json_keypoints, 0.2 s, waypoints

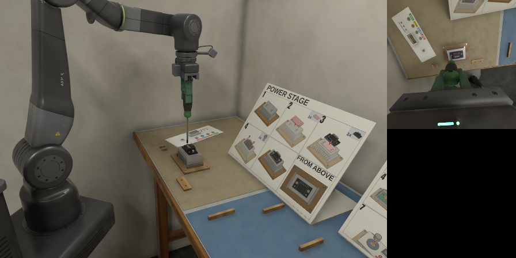R 421 -279 237, 0 0 -100, -80 -60 0, 31. Camera -439 -569 518, 88 27 -40, 30 -95 1
{"arm": {"points": [420.9, -278.4, 357.4, 441.3, -263.4, 237.3, 400.5, -293.9, 237.4]}}

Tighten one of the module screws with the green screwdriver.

{"arm": {"points": [419.7, -279.9, 357.7, 428.4, -261.1, 237.7, 411.1, -298.8, 237.7]}}
